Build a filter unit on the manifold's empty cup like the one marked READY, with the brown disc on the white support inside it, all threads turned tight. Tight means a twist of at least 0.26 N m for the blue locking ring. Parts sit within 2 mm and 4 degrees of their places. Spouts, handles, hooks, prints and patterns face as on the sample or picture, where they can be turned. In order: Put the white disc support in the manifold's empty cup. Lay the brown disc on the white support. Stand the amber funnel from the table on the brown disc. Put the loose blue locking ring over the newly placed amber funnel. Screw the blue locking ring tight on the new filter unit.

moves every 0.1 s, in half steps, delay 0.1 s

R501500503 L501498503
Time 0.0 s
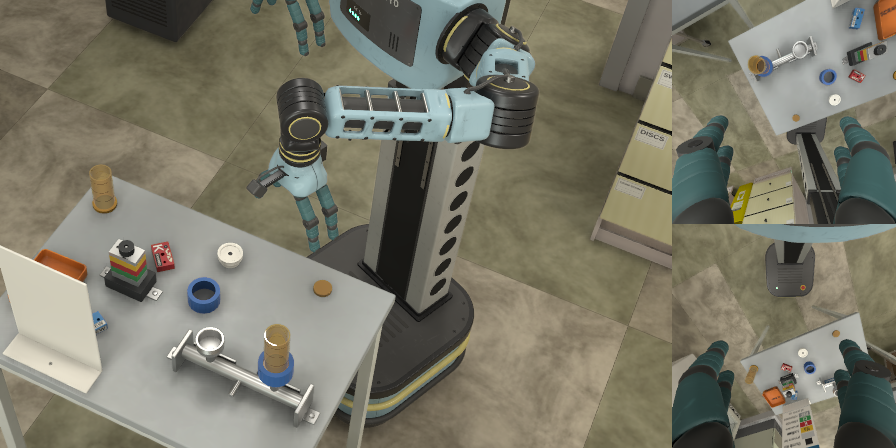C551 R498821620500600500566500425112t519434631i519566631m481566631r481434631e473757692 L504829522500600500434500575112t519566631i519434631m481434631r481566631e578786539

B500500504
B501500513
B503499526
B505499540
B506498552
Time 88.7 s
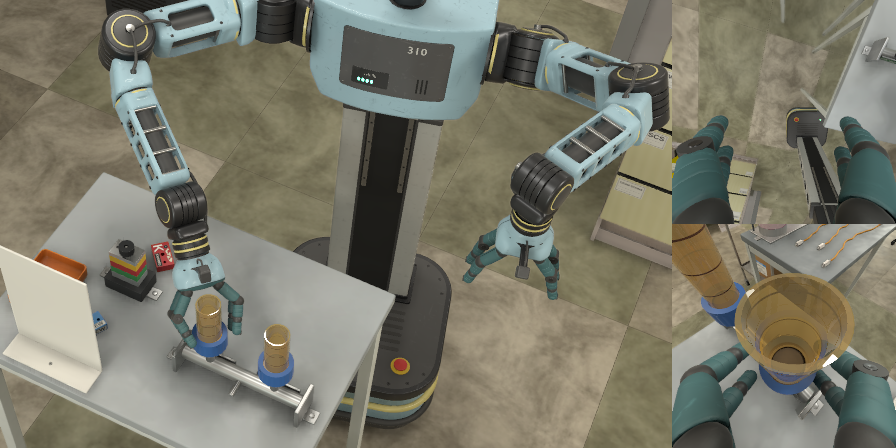C551 R471896510533570437411501455061t519461631i519539631m481539631r481461631e429833613 L589846509500600500402500519112t519566631i519434631m481434631r481566631e637803568

R493502501500408500500
R492504498501408503500t500505500i500495500m500495500r500505500
R496504495502424505500
R496504495502446505500t500505500i500495500m500495500r500505500
R498502499502470505500t500505500i500495500m500495500r500505500
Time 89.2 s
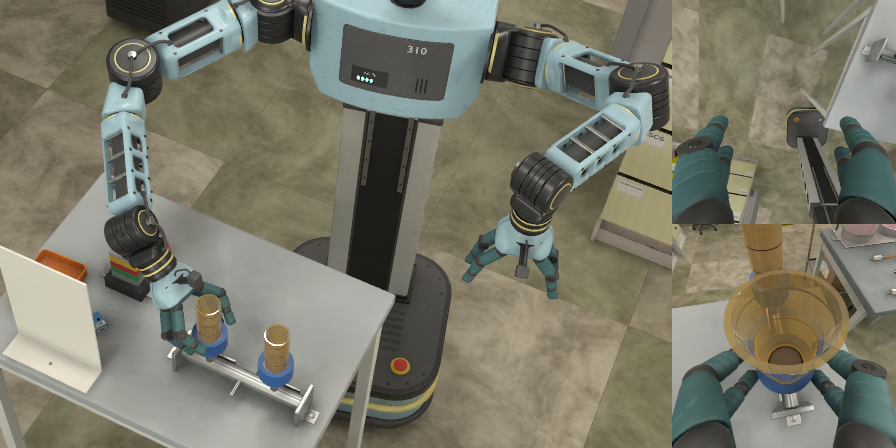C551 R470897509560572465450500414054t519465631i519535631m481535631r481465631e436843603 L589846509500600500402500519112t519566631i519434631m481434631r481566631e638803568

R499500502t500505500i500495500m500495500r500505500
Rt499500500i500495500m500495500r500501500
Rt500503499i500495499r500505499
Rt500507498i500488497m500489498r500511498
Rt500512498i500482496m500483497r500518497
R500498504500502500500t500514497i500478494m500478495r500522495
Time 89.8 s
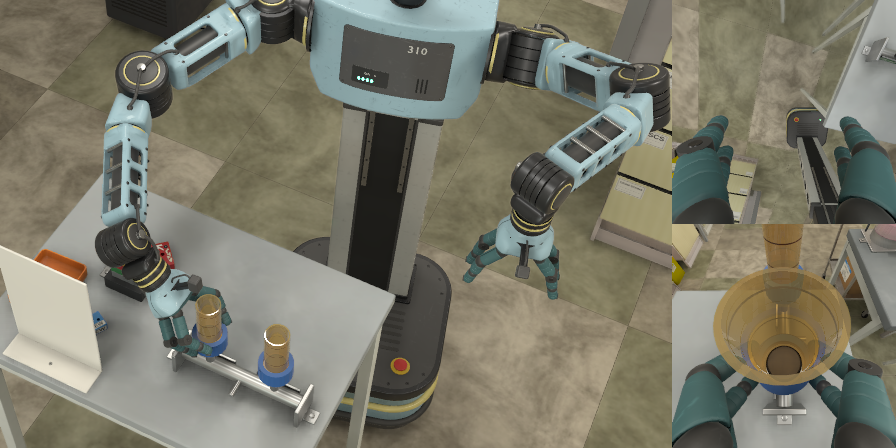C551 R470898509562573471458500409047t519468631i519531631m481532631r481467631e437843601 L589846509500600500402500519112t519566631i519434631m481434631r481566631e638803568

R500498504500506500500t500514497r500522495
R502498505498516499500
R503496506499526497500
R502496508499538497500
R505496507499548497500i500478494m500477494r500520495
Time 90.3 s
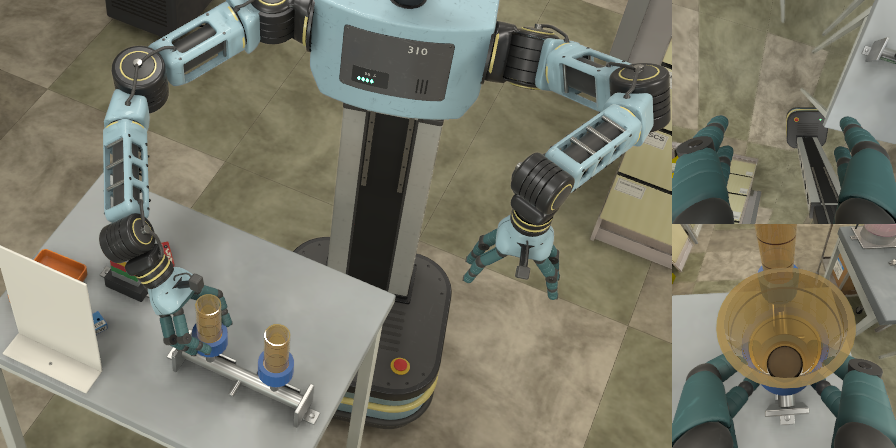C551 R470898509558573465448500414046t519469630i519532631m481533631r481469630e434842604 L589846509500600500402500519112t519566631i519434631m481434631r481566631e638803568

R503496506499552497500
R503498504499552497500m500475493r500517497
R504496502499546497500e485476524
R504496500501534498500m500478494r500514498
R506496497501524498500
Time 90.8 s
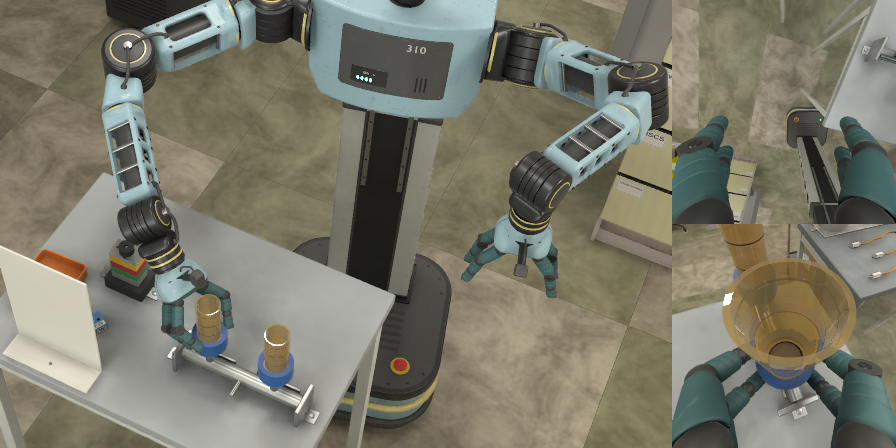C551 R470898511546574450427500432050t519468630i519534632m481531631r481473629e430838611 L589846509500600500402500519112t519566631i519434631m481434631r481566631e638803568

hold
R504496497498512499500
hold
hold
hold
Rt500509499i500483496m500486497r500508499
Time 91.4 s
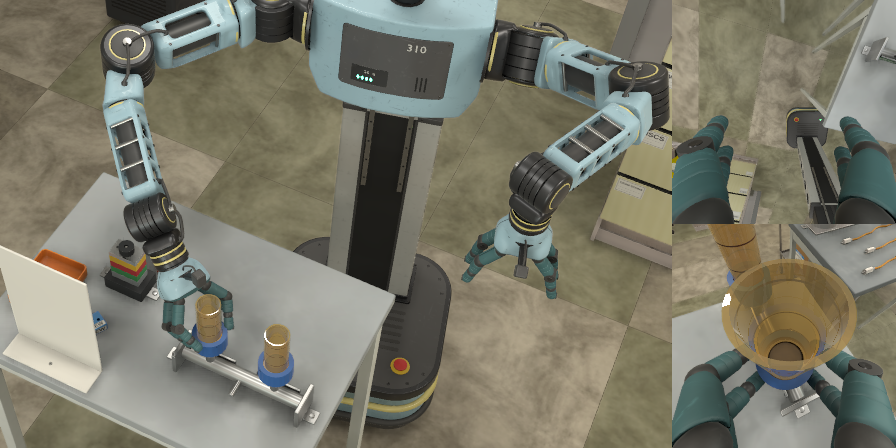C551 R470898511544574449425500434050t519468630i519534632m481532631r481472629e430837611 L589846509500600500402500519112t519566631i519434631m481434631r481566631e638803568

Rt500502500i500496500m500497500r500502500
Rt500498500i500502500m500502500r500498500
R505498496t500496500i500504500m500503500r500497500
Rt500496500i500504500m500503500r500496500
hold
Rt500499500i500501500
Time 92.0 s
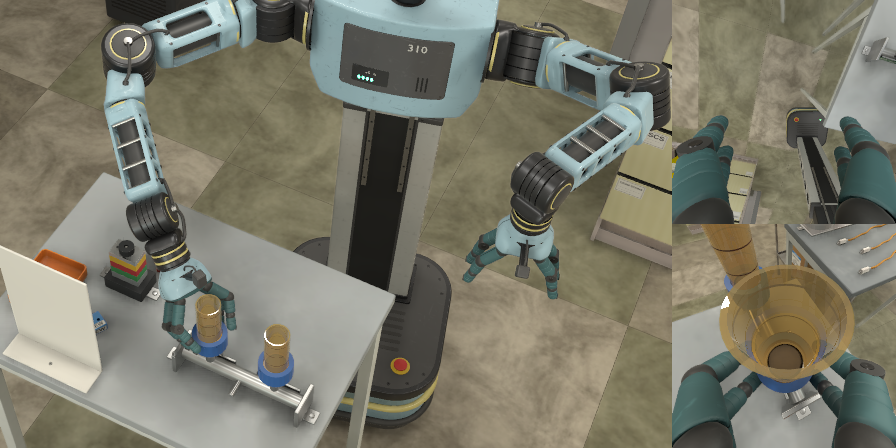C551 R470898510543573448423500436058t518464630i519538632m481535631r481468629e430837611 L589846509500600500402500519112t519566631i519434631m481434631r481566631e638803568

hold
R501496503t500493500i500507499m500509499r500489501
R500494504t500489501i500510499m500512500r500482502
R496488507
R493478512t500494500r500492501
R490464519
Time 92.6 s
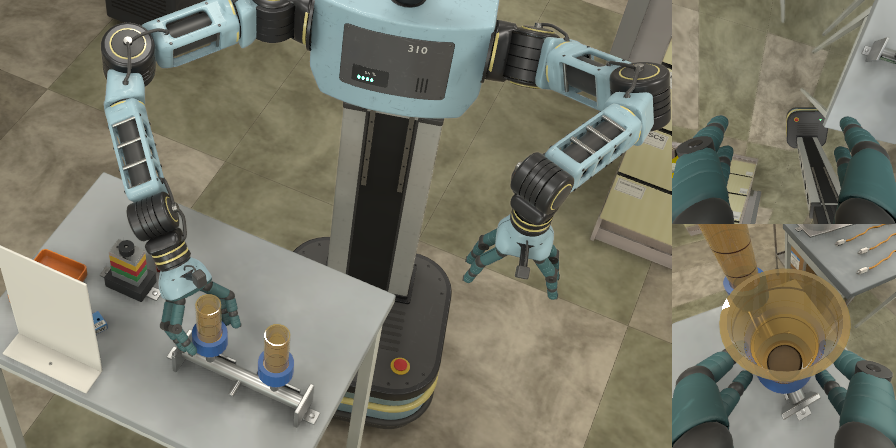C551 R470897510543573447423500437077t518453631i519547631m481546631r481452631e429837612 L589846509500600500402500519112t519566631i519434631m481434631r481566631e638803568

R486446531t500499500
R482432543
R483418554
R482410563
R482404568
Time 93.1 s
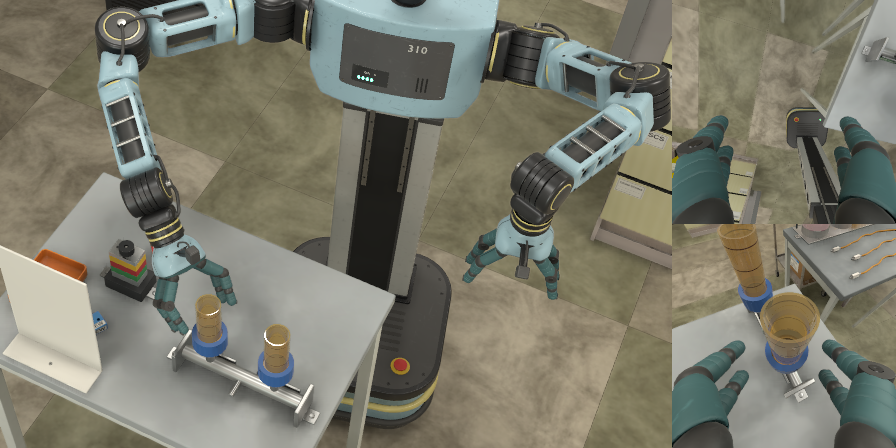C551 R466885517543573447422500437080t518452631i519548631m481548631r481451631e425833622 L589846509500600500402500519112t519566631i519434631m481434631r481566631e638803568

R482406568
R485416562
R488430553
R494450537
R496466525
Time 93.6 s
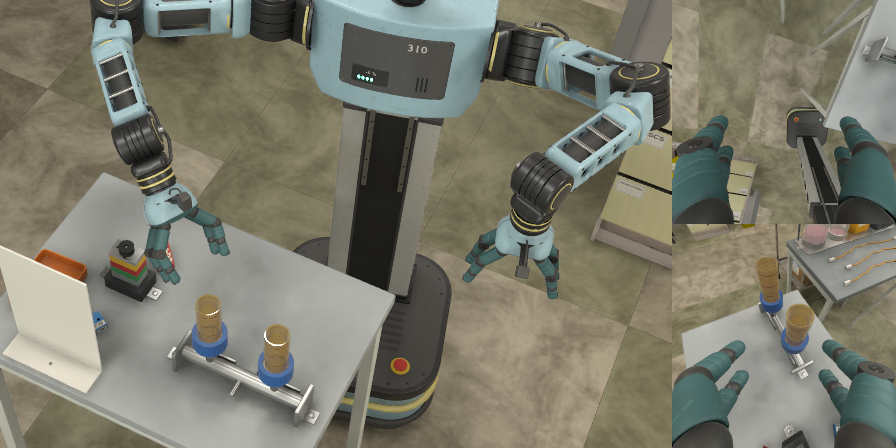C551 R463868529543573447422499437080t518452631i519548631m481548631r481451631e423830634 L589846509500600500402500519112t519566631i519434631m481434631r481566631e638803568

R500482513
hold
hold
hold
R501498503
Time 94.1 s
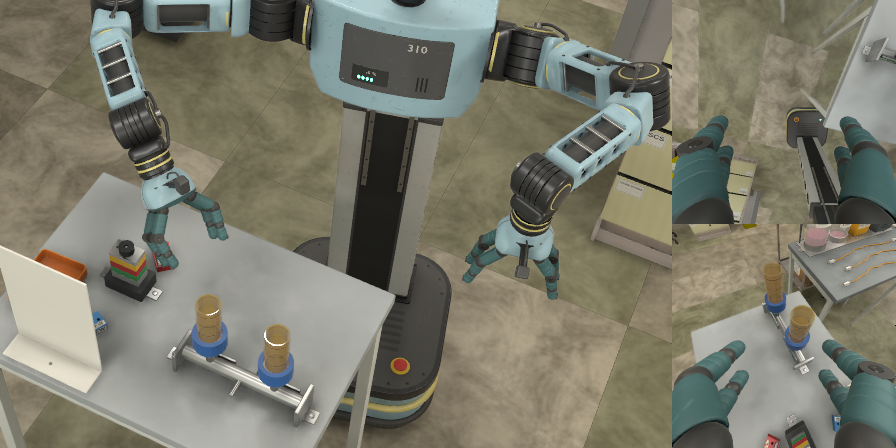C551 R463865531543573447423500437080t518452631i519548631m481548631r481451631e423830635 L589846509500600500402500519112t519566631i519434631m481434631r481566631e638803568

hold
hold
hold
hold
hold
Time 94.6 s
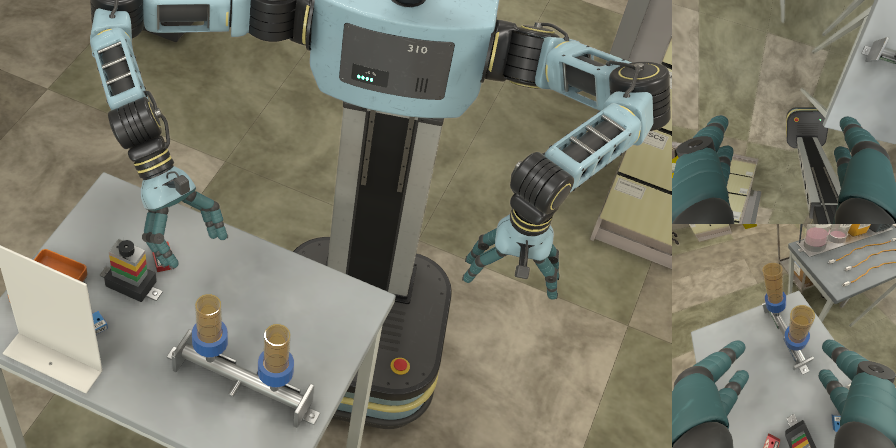C551 R463865531543573447423500437080t518452631i519548631m481548631r481451631e423830635 L589846509500600500402500519112t519566631i519434631m481434631r481566631e638803568

hold
hold
hold
hold
hold
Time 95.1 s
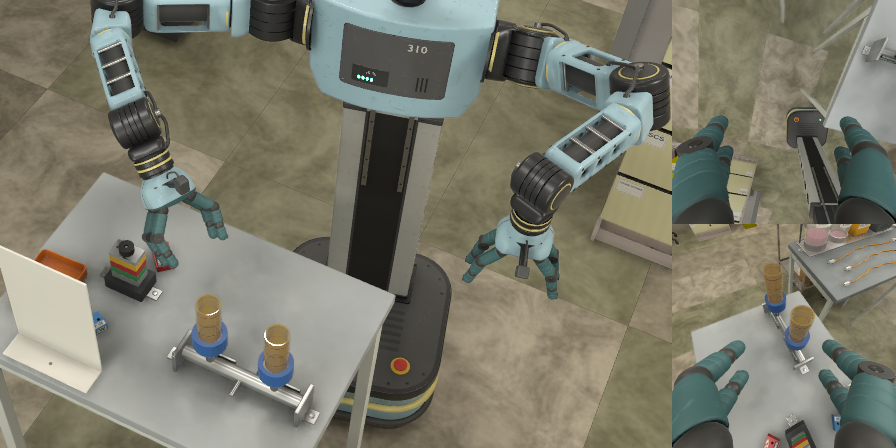C551 R463865531543573447423500437080t518452631i519548631m481548631r481451631e423830635 L589846509500600500402500519112t519566631i519434631m481434631r481566631e638803568

done
